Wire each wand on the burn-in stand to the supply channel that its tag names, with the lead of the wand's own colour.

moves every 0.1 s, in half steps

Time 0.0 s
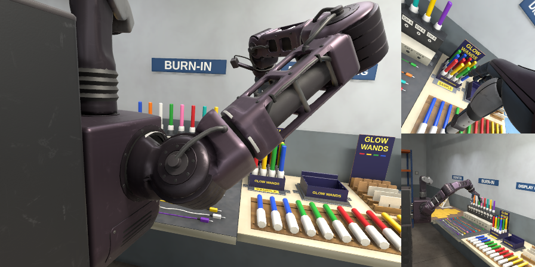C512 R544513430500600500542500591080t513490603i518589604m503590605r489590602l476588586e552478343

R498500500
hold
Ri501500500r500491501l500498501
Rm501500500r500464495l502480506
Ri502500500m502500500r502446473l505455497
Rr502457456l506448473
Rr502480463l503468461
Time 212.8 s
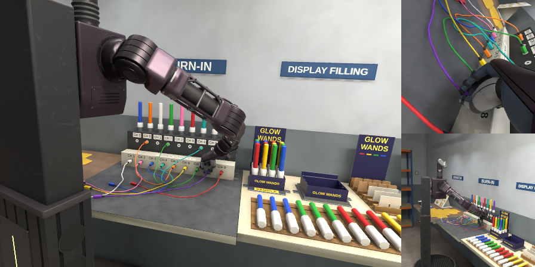C512 R511594493506597523402501521004t512532603i520548605m505550605r491534553l482533548e520522423

R503498505t509543466i494473485m498475484r500500498l501500498
R506496510t509544466r500500498l500500498
R509494516
R509496520t508544465i493472484m498473483r500500498l500500498
R511496524
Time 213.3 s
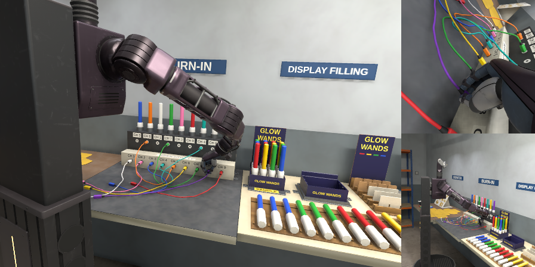C512 R512593495505597522402501520003t513534603i521548606m506551606r492534550l482533545e518522426

R512496525
R512496521r500501499l500501499
Rt508542466i492472484m497470481r500501499
hold
hold
R502496508t507541467i491472484m497471482r500501499l500501499
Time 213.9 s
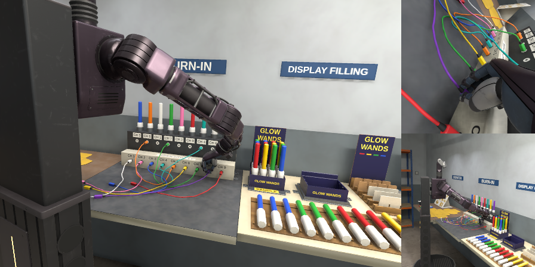C512 R512593495505597522402500520003t514535603i522549606m507553607r492534548l482534544e517522428

R497498499t504533479i493478489m497477487r500500501l500500501
R497498499t501509495i497494496m498491494r500498503
R497494499t500491501i499505499m499502498r500499505l500499504
R497482499500502500500t500488502i499506499m499503499
R498468497500504500500t500488501i499506499m500503499r500500503
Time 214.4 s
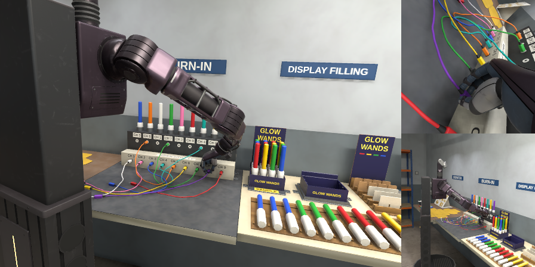C512 R512592495506597523402501521013t513529604i521553606m505555605r492533552l481533547e519522424

R497460486500510500500t500493501i498504500l501500501
R493456476500516500500t500498500i499502500m501500500r500500502l501500501
R492462474500516500500t500501500i500499500m500499500l500500501
R491472480501512502500l500500501e520478466
R494484490i500499500r500500501l500500501
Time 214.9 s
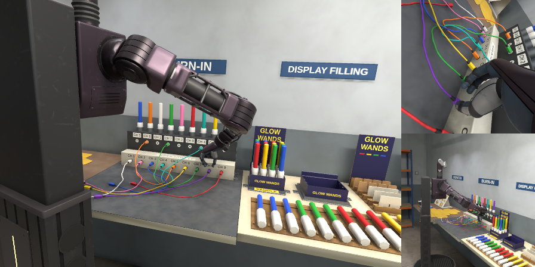C512 R511582490508597522405501532020t513523604i520556605m505555605r492533555l482533548e526516414

R496494498500502500500l500500501
hold
R498500501l500500501
hold
R497490499e500492500
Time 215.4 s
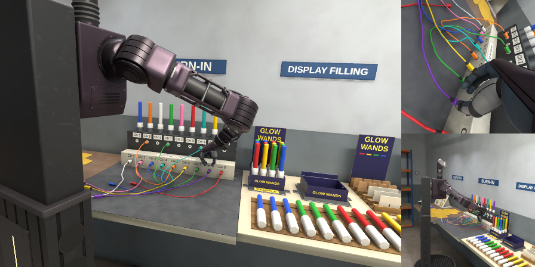C512 R511582490508597522406500533020t513523604i520555605m505555605r492533555l482533550e526515414

R497476499e500478500
R497462499e500464500
R497452499e502456499
R497446499e502452496
R497448499e502454496
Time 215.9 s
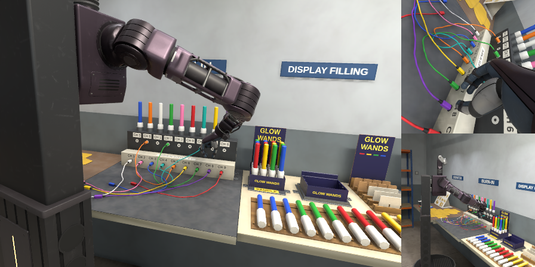C512 R511571490508597522406500533020t513523604i520555605m505555605r492533555l482533550e526506413

R500456500e500458500
R500460500e500460500
R498460501e500460500
R497460499e500460500
R497458499e499460498
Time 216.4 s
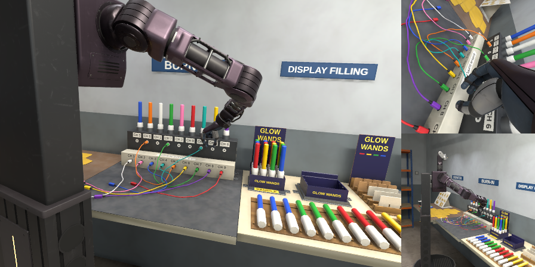C512 R511559490508597522406500533020t513523604i520555605m505555605r492533555l482533550e527494413

R497460499e500460500
R497470499e498464501
R498482501e497478502
hold
hold
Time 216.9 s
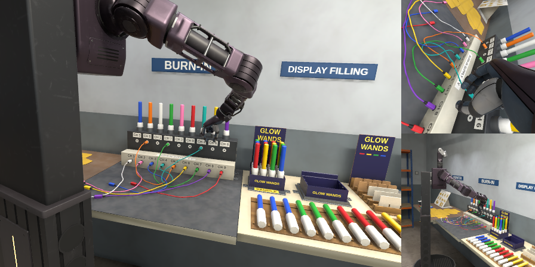C512 R511554490508597522406500533020t513523604i520555605m505555605r492533555l482533550e526487414

hold
R497498499
hold
B499500505
B498501518
B497502534
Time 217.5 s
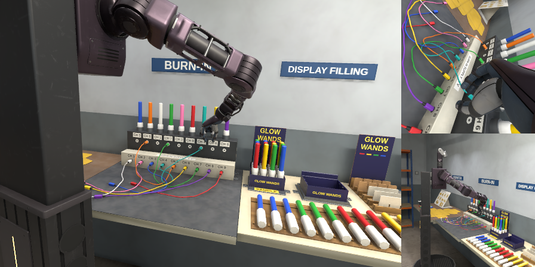C512 R509554492508597522405500531020t513523604i520555605m505555605r492533555l482533550e525487416

B496502548
B494503558
B493503566
B493503570
B493503570
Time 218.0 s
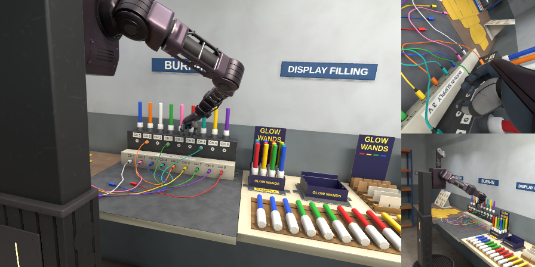C512 R483554508502597523400500509020t513523604i520555605m505555605r492533555l482533550e517487438

B494503564
B495503556
B496502545
B497502532
B498501516
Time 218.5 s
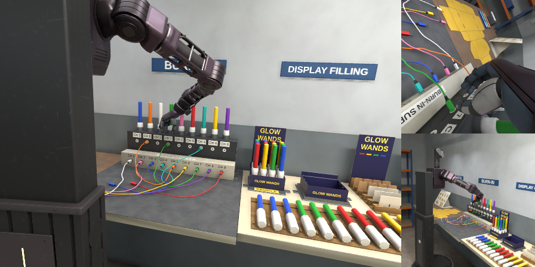C512 R459554518498597523401501489020t513523604i520555605m505555605r492533555l482533550e505487456

hold
hold
hold
hold
hold
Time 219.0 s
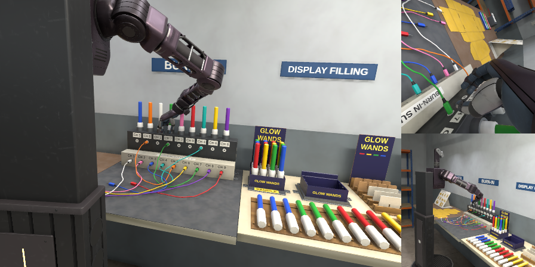C512 R458554518498597523401500489020t513523604i520555605m505555605r492533555l482533550e505487456

R493502490500504500500
R489506481498508502500
R479516463494518504500
R470522450492526505500
R463528437490532505500
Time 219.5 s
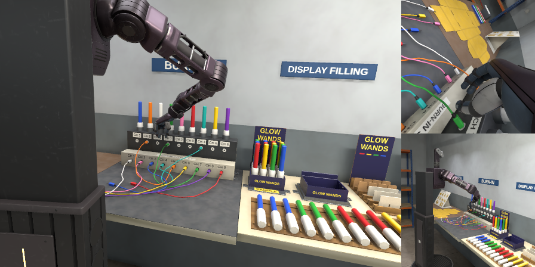C512 R454558510498598519400498504020t513523604i520555605m505555605r492533555l482533550e508488452

R461530433490534505500
R459532429490538507500
R459532429491538509500
R456534427489538509500
R457534429488536507500
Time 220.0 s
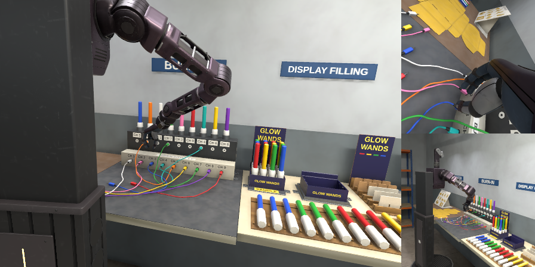C512 R443567491497599511407493537020t513523604i520555605m505555605r492533555l482533550e511492443

R457532429490538507500
R459532429490538507500
R459532431490538507500
R459532433490538507500
R461534431490538507500
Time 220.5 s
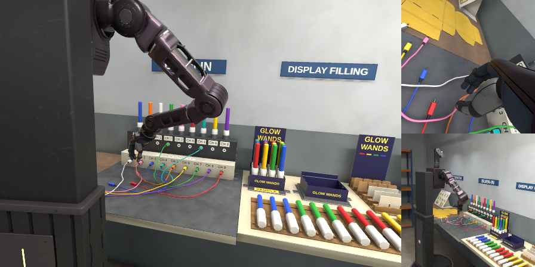C512 R432575472493600503426493567020t513523604i520555605m505555605r492533555l482533550e506507424

R461534431490538507500
R461534431490536507500
R461534429490536507500
R459534429490536507500
R461534431490536505500
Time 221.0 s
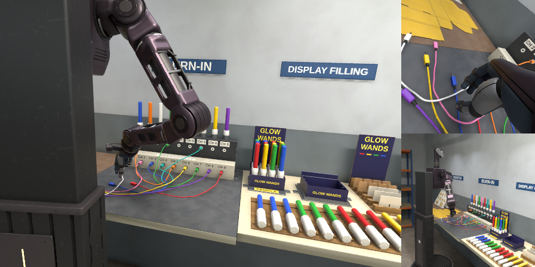C512 R422584453486599497453496588020t513523604i520555605m505555605r492533555l482533550e491519398

R463532437490534505500
R466528442490530505500
R475520460494520502500
R486512477496512502500
R493506492
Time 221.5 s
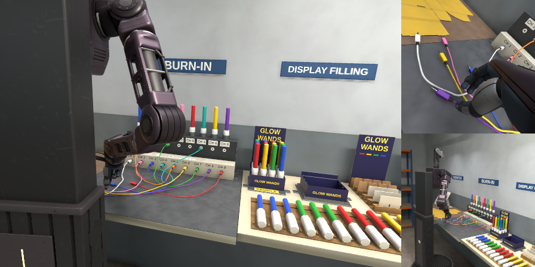C512 R416590442481598494472500596020t513523604i520555605m505555605r492533555l482533550e476521380

hold
R498500502
hold
R496500500
R482508499
R466516497
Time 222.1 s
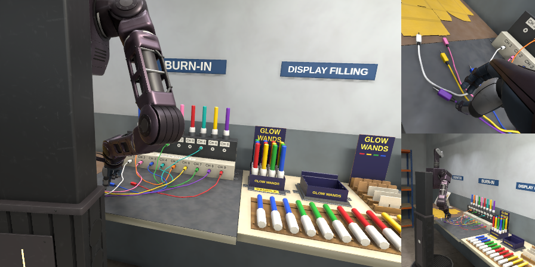C512 R414590441482598494472500596020t513523604i520555605m505555605r492533555l482533550e474521380

R454522495
R453526493
R463528493
R478524496
R490522499
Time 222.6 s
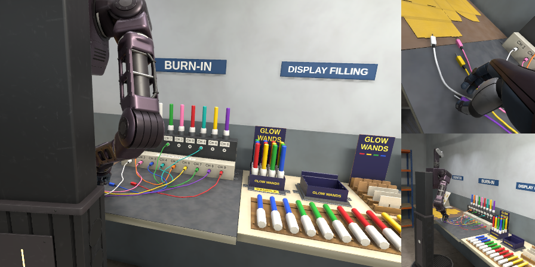C512 R405596440482598494472500596020t513523604i520555605m505555605r492533555l482533550e464524379

R498522502
R506514506
R515504507
R521500507
R519500507
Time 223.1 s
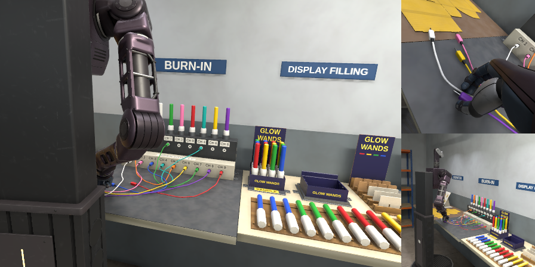C512 R407600440482598494472500596019t513523604i520555605m505555605r492533555l482533550e465524380

R510500505
hold
hold
Rt500505500i500495500m500496500
hold
Ri500495500m500496500
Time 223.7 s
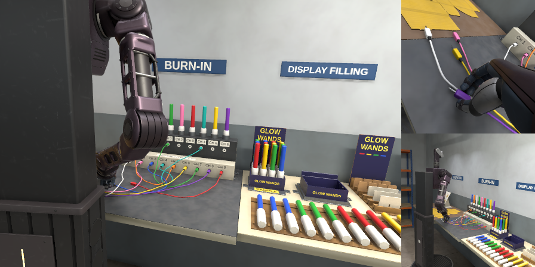C512 R409600441482598494472500596013t513526604i520552605m505553605r492533555l482533550e466524381

Rt500504500i500495500m500496500
Rt500499500i500495500m500495500
Rm500495500
Ri500500499m500494500
Rm500494500
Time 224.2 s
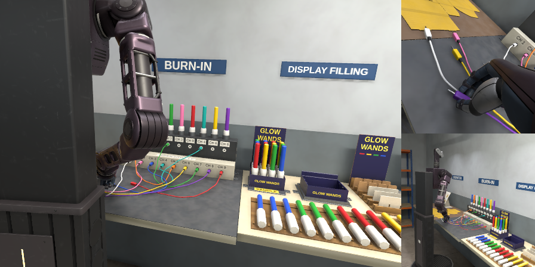C512 R409600441481598495472500596011t513525605i520547605m505549606r492533555l482533550e466524381

R500502500500500498500i500502500m500493499
R500504500t500502500m500493499
hold
Rt500509498i499497499m499494497
Rt501517495i499493498m499491495r500500498l501500498
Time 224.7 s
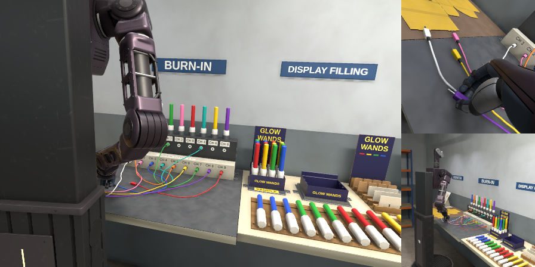C512 R409599441482598495472500596011t513524605i520549605m506545607r492533555l482533550e466524381

Rt502522493i498491497m498488494
Rr500500497
Rl500500498
Ri499492497m502489494r500500498
Rt501520493r500500498l500500498
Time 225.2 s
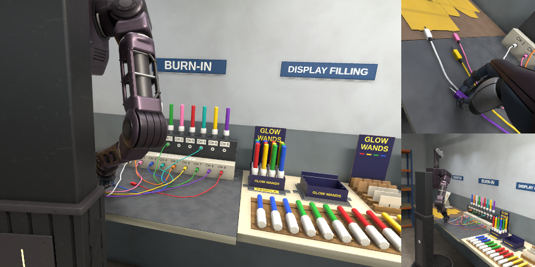C512 R409599441482598495472500596007t513527605i519548605m501544606r492533552l482533547e466524381

hold
R500500500r500500498l501501498
R500482500496506500500
R506460504492514503500r500500498l500501498
R523448514488524503500t500515495i499494498m502491496r500501498
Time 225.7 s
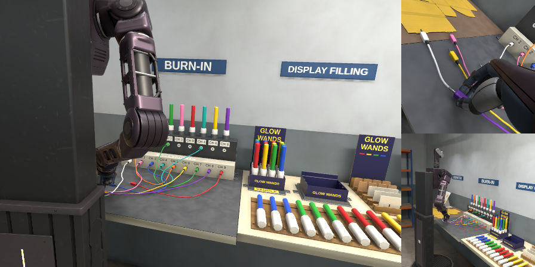C512 R410595441481598493477502597007t514527605i519548605m503545606r492533549l482534544e467523379

R544448525484530503500e528490498
R565458533482532503500m501491495l500501499
R579470540482534503500t500517494i499493497m499489494r500501499
R583478542482534503500t500516495i499494498m498490495
R583478542482534503500t500515495i499495498m498491495
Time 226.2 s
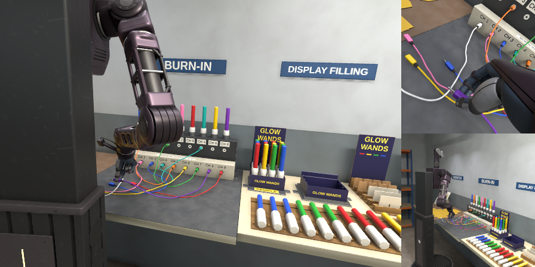C512 R427585449474595484506518598007t514526605i520547605m507545607r492535547l482535543e476521381

R585478542482534503500r499501499
R585478542482534503500
R583478542482534503500e543492533
R585478542482534503500
R585478542482534505500
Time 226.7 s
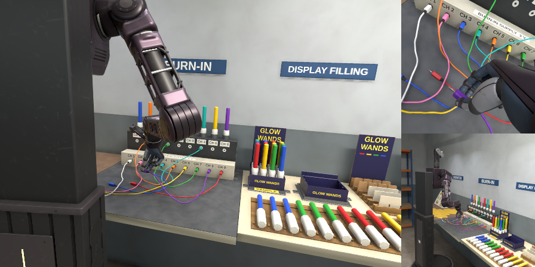C512 R450579460464591479534534588007t514526605i519548605m506545606r491535547l482536543e487519388

R585480540484534505500
R585482540486536505500
R587482540486536505500e541482535
R585484538488536507500e561464544
R587486540490536507500e561460542
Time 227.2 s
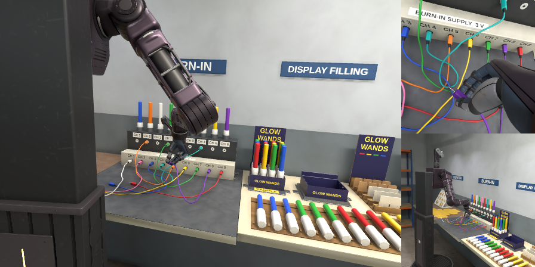C512 R471574469453586480556546569007t514527605i519548605m506545606r491535547l482536543e498514398

R587488540492536507500e543470535
R587488538494538506500e539468533
R585488536497538508500e530472530
R585490538497538508500
R585492536499538508500
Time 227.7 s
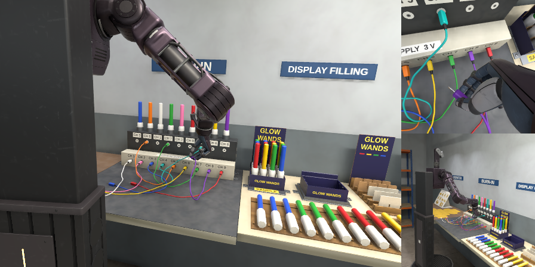C512 R496571481441580495572556541007t514527605i519548605m506545606r491535547l482536543e507507407

R583494534501536508500
R581494534501536508500
R581494536501538508500
R581494536500538506500t499517494i499494498r500501500
R577494536500536506500t499519494i499493498m499490495
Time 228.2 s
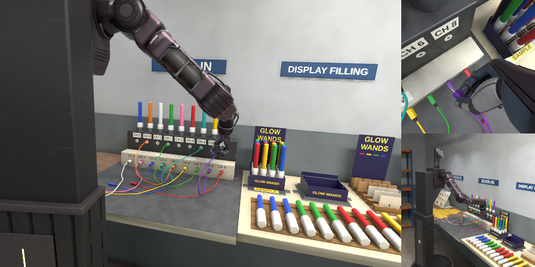C512 R519569491436575517577562515007t514527605i519548605m506545606r491536547l482536543e507506416

R561500540500532506500t499520492i499492497m499489494
R543506545500526504500
R528510548500520502500
R515510543500514502500
R506506526
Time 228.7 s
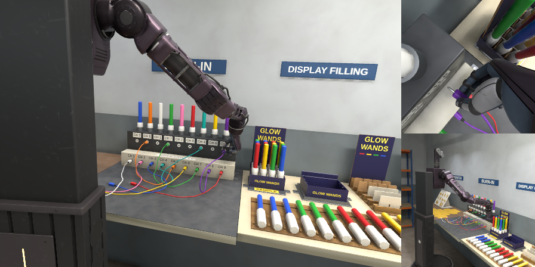C512 R530570502438572531575566499007t514527605i520547605m508545606r491536547l482536543e505506433

Rt499518494i499495498
R498498498t499515496i499497499m497491496
Rt499515495m497491495
Rt499516495
Ri499495498
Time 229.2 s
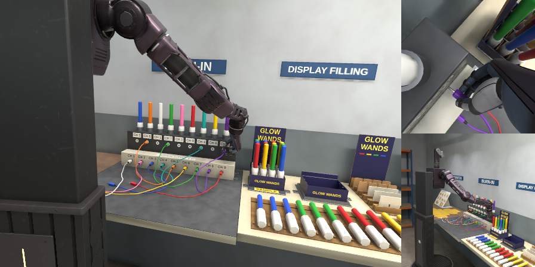C512 R530571504438572532575566498007t514527605i520548605m507545606r491536547l482536543e504505435

hold
R498496498
hold
hold
hold
R496500498496502500500t500518494m498489495
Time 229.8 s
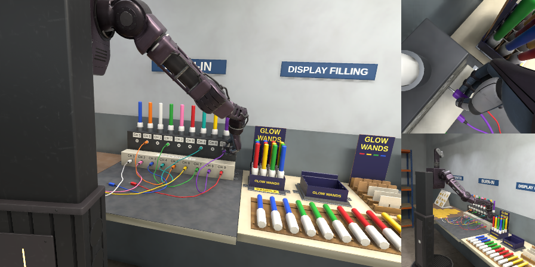C512 R530571504438572532575566498007t514526605i520547605m507545606r491536547l482536543e504505434

R494500498494504500500i499494498
R496500502
R498500506500502500500m496488493
R499498510i499495498
R499498512m497489494
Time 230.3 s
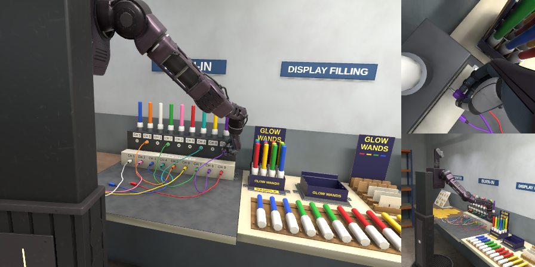C512 R530571505438572531575566495007t515527605i520547605m505545606r491536547l482536543e504505437

R499498510i499494498m501492496
Rt500520493
Ri499494498
Rt501522492i499492497m500489494
Rt501523491i498491497m499487493
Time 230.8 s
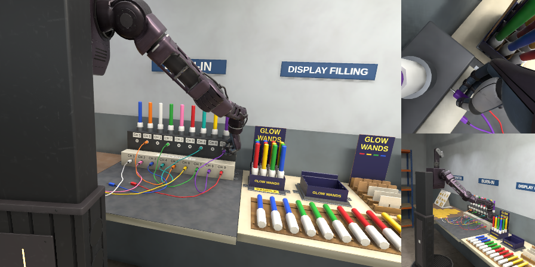C512 R531571506438572531575566494007t514527605i520548605m506545607r491536547l482536543e503505439

R498498504t502526489i498490496m498485492
R499498510t502527488m497484491
R499498512i498490496m499485492
R499498510
hold
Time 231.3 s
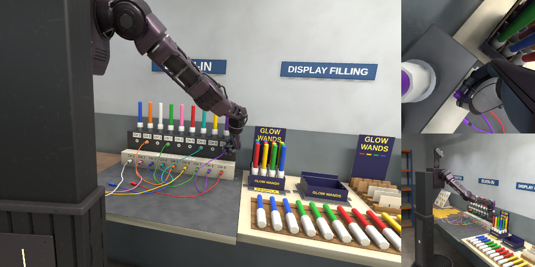C512 R531571507438572531575566494006t513527605i520547605m505545607r491536547l482536543e503504441

R498498504
hold
Rt502518494i499493497m500490495
R498498500t500504499i500498499m500497499
R496500498t500499500i500502500m500501500
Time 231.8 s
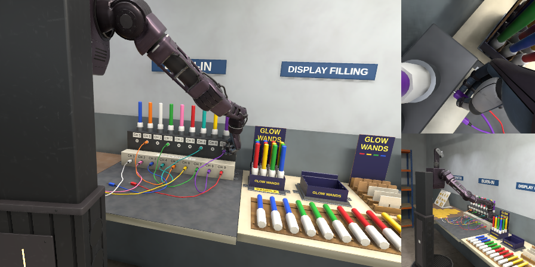C512 R531571507438572531575566495007t513527605i520548605m505546607r491536547l482536543e503504440

R496500498498504500500t500497500i500504500m499504500
R494500494494508502500t500495499i500507500m499509499r500500501l500500501
R491500487492512503500m500510498r500499504l500498502
R489500483492514503500t499499500i500503500m500506499r500499503l501497503
R493500486494510500500t499502500m501501499r500498505l500499503
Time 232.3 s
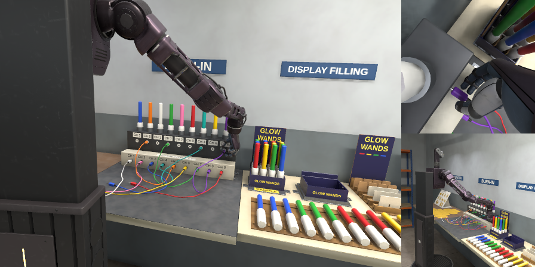C512 R529572505440573532573567486021t513522604i520555605m505556605r491535550l482534545e503505438

R496498494r500500503l500500502
Rr500501503l500500501
Rr500500502l500500501
Rt500502500i500498500m500498500r500499503l501499503
Rt500504500i500496500m500495500
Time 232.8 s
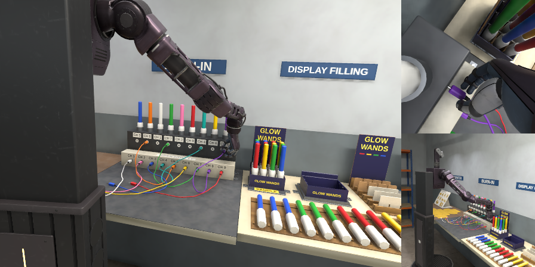C512 R529572505440573533573566483017t512524604i520554605m505554605r492534554l482533548e503505438

Rt500504500i500496500
Rt500504500i500496500m500495500l500500501
Rt500504500i500495500m500495500
Rt500499500i500495500m500495500
Ri500501500m500495500
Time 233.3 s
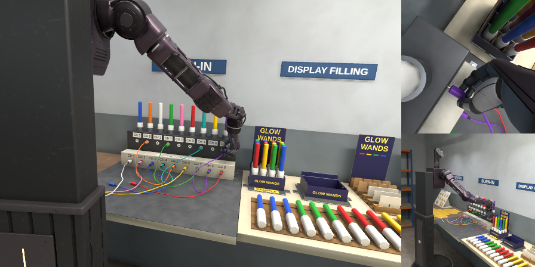C512 R529572505440573533573567483008t512527605i520549606m505547606r492534556l482533550e503505438

Rt502515495i498493497m499495497r500500499
Rt505535483i497484493m499487492r500500497l500500498
Rt508547467i495476487m498480485l501500498
Rt509546465i494475486m500478484
Rm501478484r500500498l501501498
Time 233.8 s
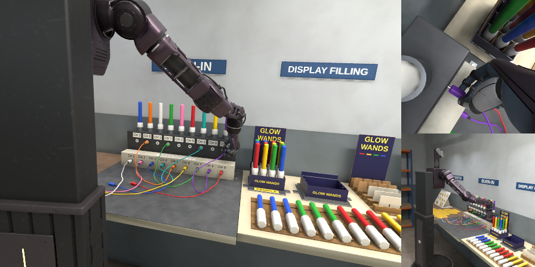C512 R529572505440573533573567483004t513530604i521548605m504546605r492534553l482533548e503505438

R498498500t509545465i493474486m499477484r500500498
R498496506i493474485r500500498l500500498
R499494512t508546464i493473485m498476483r500500498l500500498
R499492518
R498490524r500500498l500500498
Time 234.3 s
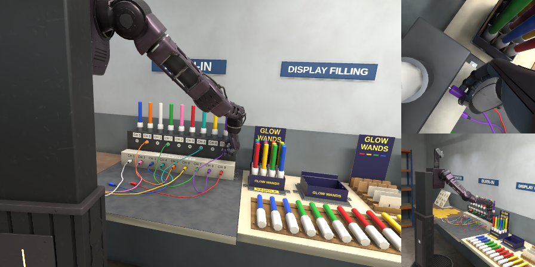C512 R529571505440574532573566483004t512531604i520548606m505546605r492534550l482533545e503505439

R498490526
R496490530
R496492526i493472484r500501498l500501499
hold
hold
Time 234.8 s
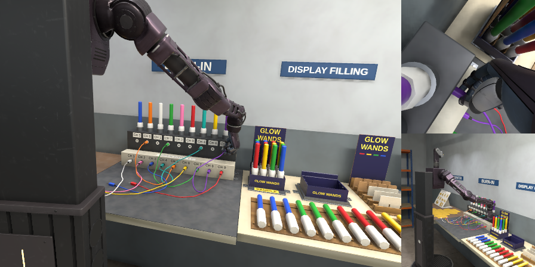C512 R530571507440574531573566482004t512531604i520549606m505546605r492534548l482534544e502504443

hold
R496492522t510546465m498475483r500501500
R495496512t508543471i494475487m498479486
R494498504t504525488i497488494m500491494r500500501l500500502
R494498502t501500499i499502498m500505499r500499504l501498504
R494498502t500492500i500506499m500509500l500499506
